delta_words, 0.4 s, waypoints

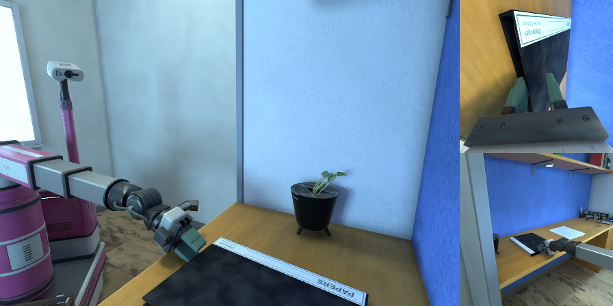R -87 342 508, 77 48 -43, 42 -88 -23, 33. Camera 1128, 0 20 98, 100 1 0

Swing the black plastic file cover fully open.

R left 2 up 18 away 5 tipnear 9 ccw 12 tipright 4 close 1
